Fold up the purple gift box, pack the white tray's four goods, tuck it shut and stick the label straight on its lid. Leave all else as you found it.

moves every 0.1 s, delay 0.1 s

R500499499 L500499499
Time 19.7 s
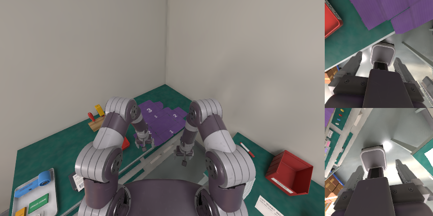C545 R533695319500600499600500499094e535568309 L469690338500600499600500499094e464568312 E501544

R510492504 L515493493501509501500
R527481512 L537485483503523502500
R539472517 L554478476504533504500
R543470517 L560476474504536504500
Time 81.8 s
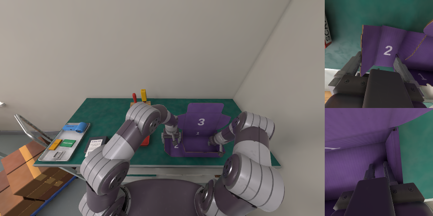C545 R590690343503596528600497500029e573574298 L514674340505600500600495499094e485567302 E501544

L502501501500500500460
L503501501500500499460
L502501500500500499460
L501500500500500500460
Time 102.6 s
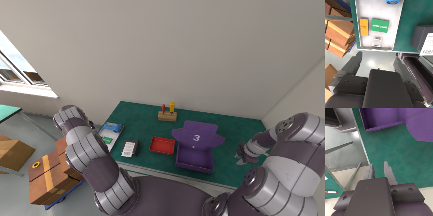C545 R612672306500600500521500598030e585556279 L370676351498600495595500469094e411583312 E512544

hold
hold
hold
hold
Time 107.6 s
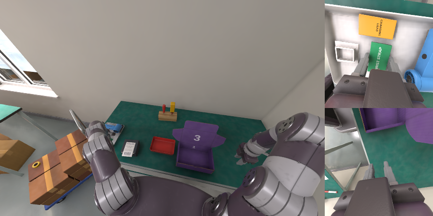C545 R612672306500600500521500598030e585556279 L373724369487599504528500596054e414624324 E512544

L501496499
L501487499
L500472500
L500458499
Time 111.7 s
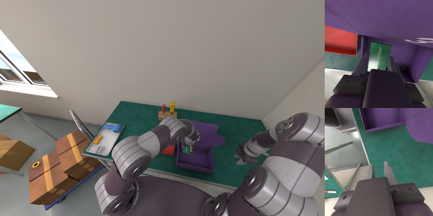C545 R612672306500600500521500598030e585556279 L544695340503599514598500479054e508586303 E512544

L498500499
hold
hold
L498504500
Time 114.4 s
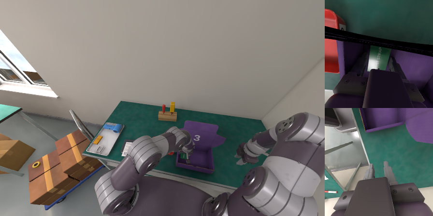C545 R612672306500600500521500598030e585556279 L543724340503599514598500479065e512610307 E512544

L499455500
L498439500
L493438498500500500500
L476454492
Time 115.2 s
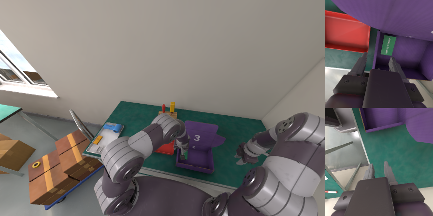C545 R612672306500600500521500598030e585556279 L528697336504599516597499477065e500581302 E512544

L437499479502500500500
L437499481
L436500484502501501500
L435500489502501501500
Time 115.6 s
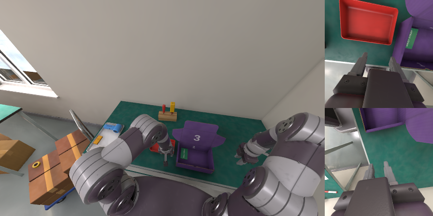C545 R612672306500600500521500598030e585556279 L503696328506598519597499477065e483576296 E512544

L435501495
L434501502501500501500
L435501508
L435501512501500501500
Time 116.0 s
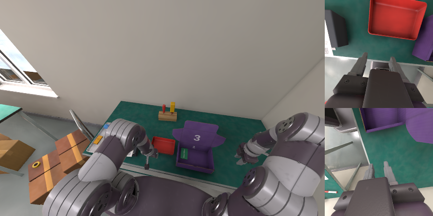C545 R612672307500600500521500598030e585556279 L477697326506598520597499475065e467576292 E512544

L436502513501499501500
L435502513502499501500
Re500501500 L434501513e457502515
Re500501500 L435501513e455502515
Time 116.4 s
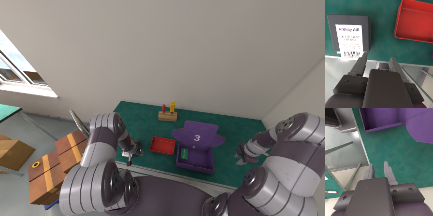C545 R612672306500600500521500598030e585556279 L451698331507597522597498475065e450575300 E512544

L435501513501500501500
L435501513
L434501513
L435501512
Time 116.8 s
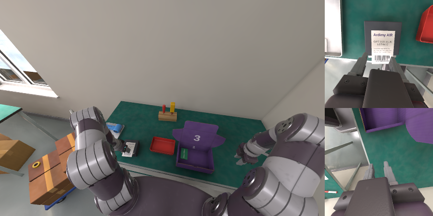C545 R612673306500600500521500598030e585557279 L425699336507597523597498475065e430577308 E512544

L435502512501500501500
L436502512
L435501512501500501500
L435501512501500501500
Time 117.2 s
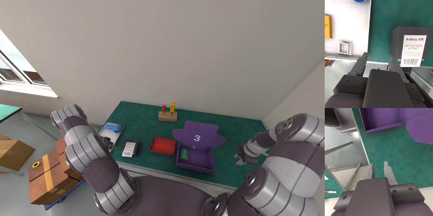C545 R612673306500600500521500598030e586557278 L399700342508597524597499475065e411579312 E512544

L436502512
L445512509
L456524507
L474522504501500501500
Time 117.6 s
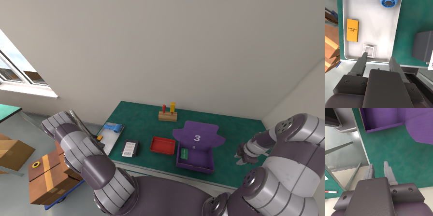C545 R612673306500600500521500598030e586557279 L374702347508597524597499474065e399589310 E512544

L488510502
hold
hold
hold
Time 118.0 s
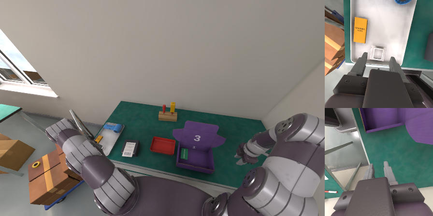C545 R613673306500600500521500598030e586557278 L367708348507597525597499474065e396598309 E512544

hold
hold
hold
hold
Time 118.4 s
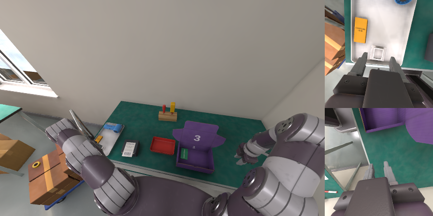C545 R613673306500600500521500598030e586557279 L367708348507597525597500474065e396598309 E512544

L502498498
hold
hold
hold
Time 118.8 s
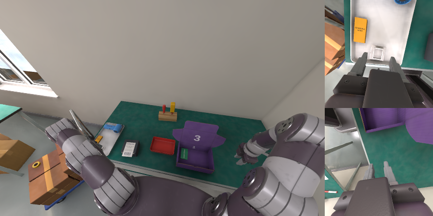C545 R612673306500600500521500598030e586557279 L367708348507597525597500474065e396597309 E512544

L500516500500500500497
L499532500
L500532500
L500521500
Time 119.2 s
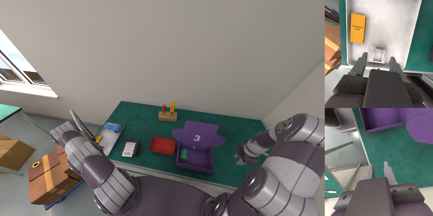C545 R612673306500600500521500598030e586557279 L367717348507597524597499474065e395603310 E512544

L501512499
L501508498
L500504499500500500497
L500502499
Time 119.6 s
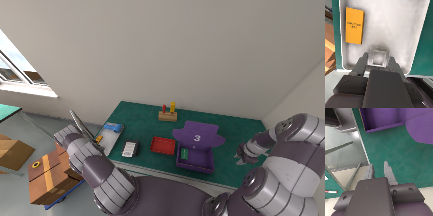C545 R612673306500600500521500598030e586557279 L367722348507597525597500474059e395610311 E512544

L500500499501500501497
hold
L501499499500500500497
hold
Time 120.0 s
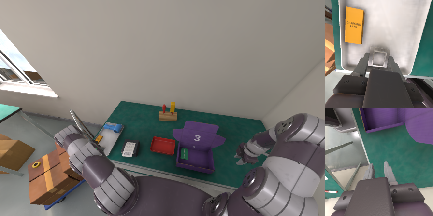C545 R613673306500600500521500598030e586557279 L367723348506597525597500474053e395610310 E512544

hold
L500498499500500500497
hold
L500499499500500500497
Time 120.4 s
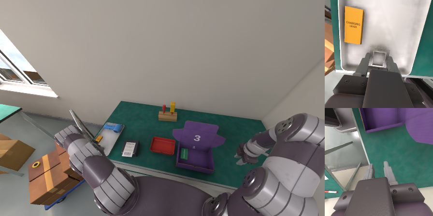C545 R613673306500600500521500598030e586557279 L367723348507597525597500474050e395611311 E512544

hold
L501499499501500500497
hold
L500498499500500501497
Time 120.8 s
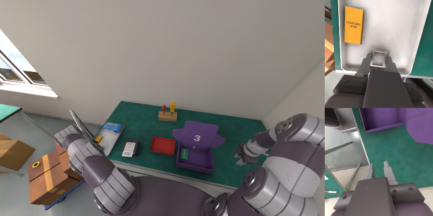C545 R613673306500600500521500598030e586557279 L367723348507596525597500474044e395611310 E512544

hold
L501499499500500500497
L501499499
L500499499500500500497
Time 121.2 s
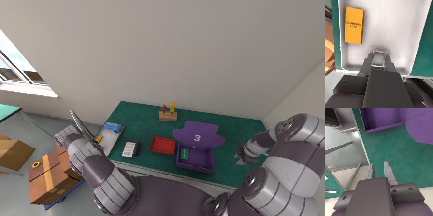C545 R612673306500600500521500598030e586557279 L367723348507597525597500474038e395611311 E512544

hold
L501497499
L501489499
L501478499
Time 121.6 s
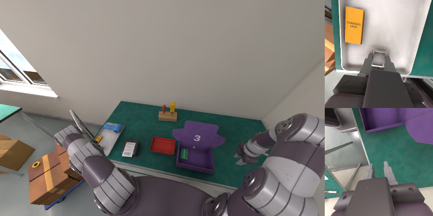C545 R613673306500600500521500598030e586557279 L367722348507597525597500474037e395610311 E512544

L501465499
L504455498
L523455494
L544461490
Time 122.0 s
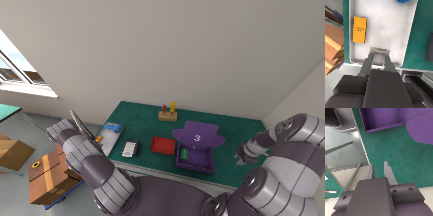C545 R613673306500600500521500598030e586557279 L368708348506597525597501474037e397598310 E512544

L558471487500499499500
L563479486
L565489485
L566495484500500500500
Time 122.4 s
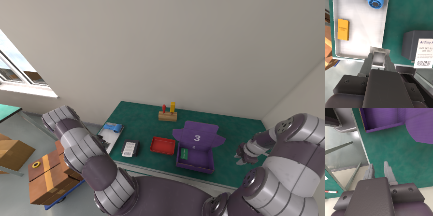C545 R612673306500600500521500598030e586557279 L391697343506597526597501476037e406579310 E512544

L566499483
Re500499500 L567500483e549497488
L567500483
L568500483500499499500
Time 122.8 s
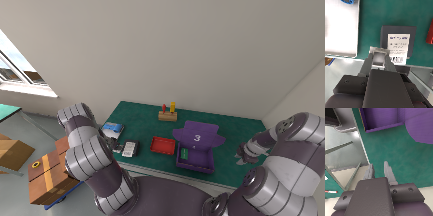C545 R612672306500600500521500598030e586555279 L418695337505597525597501476037e424573308 E512544

L567500483
L566500483
L566500484
L564500484
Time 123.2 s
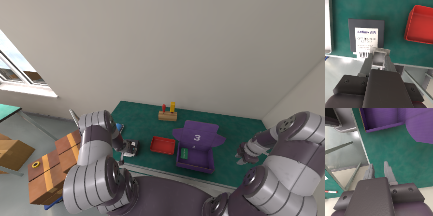C545 R612671306500600500521500598030e585555279 L446695331505597526597501477037e446573299 E512544

L556500486e534500486
L548500488e527498497
L545501490500500499500e526498502
Re500501500 L551501490e536496514
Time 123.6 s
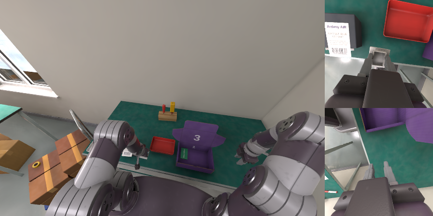C545 R612672307500600500521500598030e585556279 L468696327505597525597501477037e461574291 E512544

Re500502499 L558500489e549493525
L565500493499500500500
L568500499
L568499503
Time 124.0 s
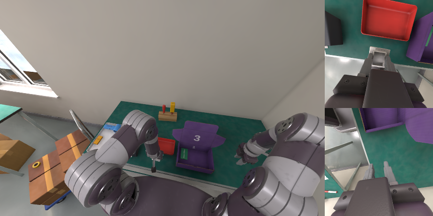C545 R612673306500600500521500598030e585557279 L493697324504597525597502478037e480573298 E512544

L567499506500500498500
L568499509
L567498510500500499500
L562499509
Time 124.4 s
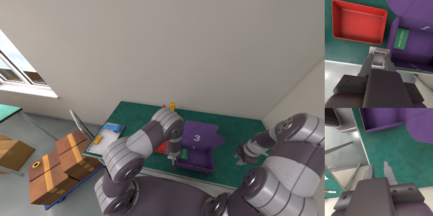C545 R612673306500600500521500598030e585557279 L520697327505597525598501478037e503574301 E512544

L559499508
L557499507500500499500
L558499507
L559499507
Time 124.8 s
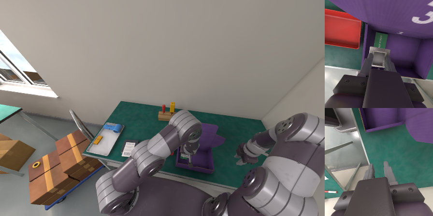C545 R612673306500600500521500598030e585557279 L544696330504597526598501478037e517576301 E512544

L562499507
L562504507499500499500
L553518505
L539536504
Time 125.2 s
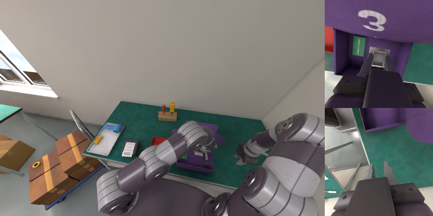C545 R612673306500600500521500598030e585557279 L570698334504597525598501479037e525588298 E512544

L520552502
L505557500
L499545499
L499526500
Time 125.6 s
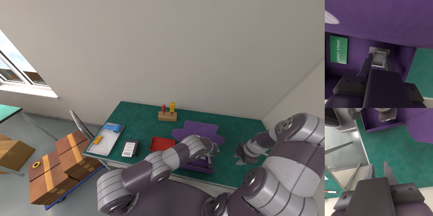C545 R612673306500600500521500598030e584557279 L577718335504597525598501479037e530612298 E512544

L499514499
L499507499
L499503499
hold
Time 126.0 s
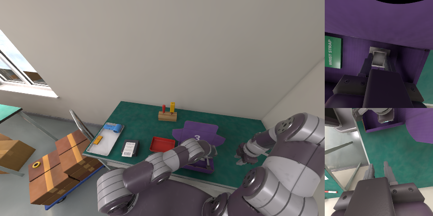C545 R612673306500600500521500598030e585557279 L578723335505597525598500479037e531619298 E512544

hold
L499499500
hold
hold
hold
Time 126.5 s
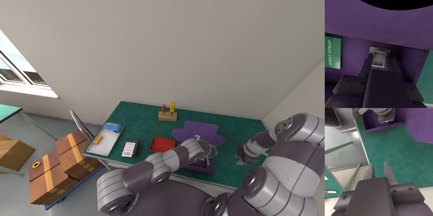C545 R612673306500600500521500598030e585557279 L577723335505597525598500479037e530619298 E512544

hold
L499499499500500500510
hold
hold
hold
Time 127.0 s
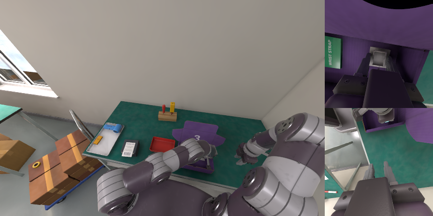C545 R612673306500600500521500598030e585557279 L578723335505597525598500479047e530619298 E512544

L498488499
L498465499
L496446499
L490440499
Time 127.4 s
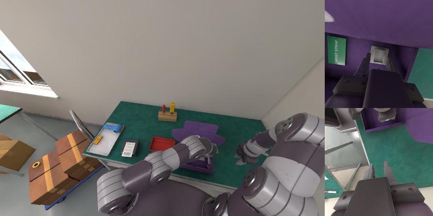C545 R612673306500600500521500598030e584557279 L577714335505597526598500478047e530613298 E512544

L475451500499500500500
L455472502498500501500
L440490502
L433497502498499501500
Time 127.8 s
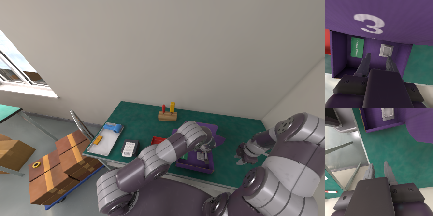C545 R612673306500600500521500598030e584557279 L564698336506597524598500478047e525590300 E512544

L433498501498499501500
L433498501498499501500
L434498501498500501500
L434498501498500501500
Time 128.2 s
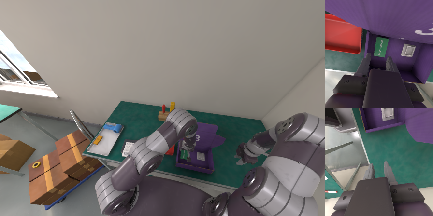C545 R612673306500600500521500598030e585557279 L538698336505598521598499479047e515578306 E512544

L432499500498500501500
L432499499497500501500
L432499498
L433499499498499501500
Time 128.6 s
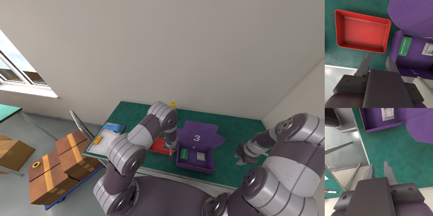C545 R612673306500600500521500598030e585557279 L511697337505598517598499478047e498574311 E512544

L433499500498499502500
L433499502498500502500
L433500505498500501500
L434500507
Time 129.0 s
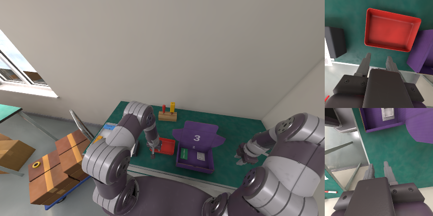C545 R612673306500600500521500598030e585557279 L484697338504599515598499478047e478573311 E512544

L435500511499500501500
L436501514
L436501516
L435501518
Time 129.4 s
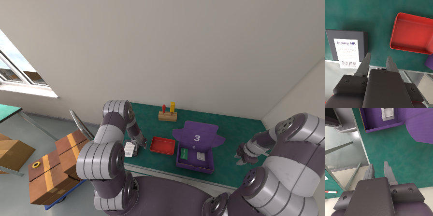C545 R612673306500600500521500598030e585557279 L458697343504599513598499478047e458574314 E512544

L436501518501501501500
L437501517
L436501518
L436501518
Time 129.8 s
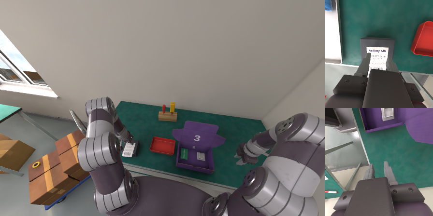C545 R612673306500600500521500598030e586557279 L432697350505599514597499477047e440575320 E512544

L436501518501500501500
L437501518
L437500518
L437500517501500501500
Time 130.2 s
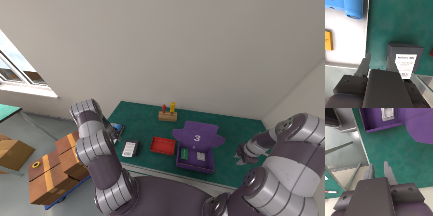C545 R612673306500600500521500598030e586557278 L406698358505599514597499477047e423580321 E512544

L436501517501501501500
L437501518
L443509516
L457526512501500501500
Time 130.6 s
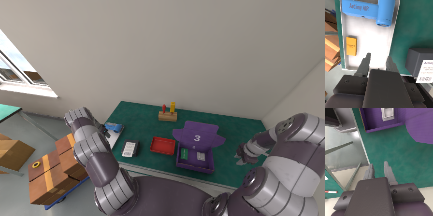C545 R612673306500600500521500598030e586557279 L380699366505599515597499476047e411591320 E512544

L473532507
L487520503
hold
hold
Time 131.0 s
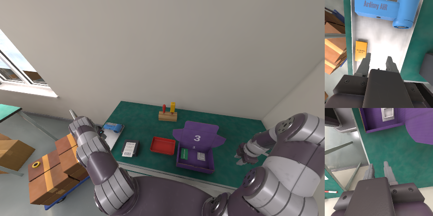C545 R613673306500600500521500598030e586557278 L371709368505599515597499475047e405608320 E512544

hold
hold
hold
B500504500
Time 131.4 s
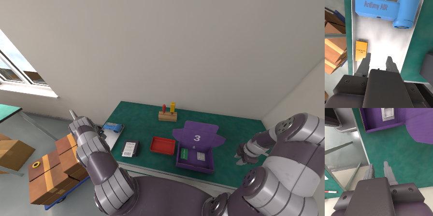C545 R612673306500600500521500598030e586557279 L370708368504599515597500476047e405608321 E512544

L500499499 B499515500
B498530500
B497540500
B497539500
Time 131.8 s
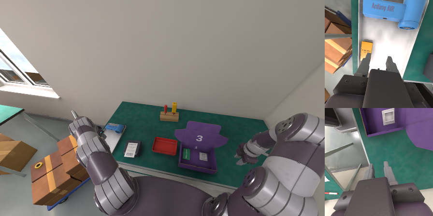C545 R611673306499600500521500598030e585557279 L369707368503599515597501476047e404608321 E512544

B498528500
hold
hold
hold
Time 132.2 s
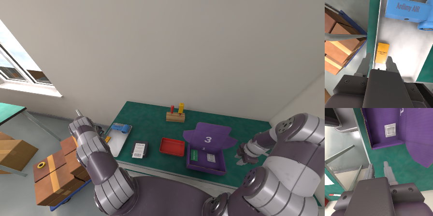C545 R615672306501600500521500598030e590557278 L373709368505599515597499476047e409608320 E512544

hold
hold
hold
hold
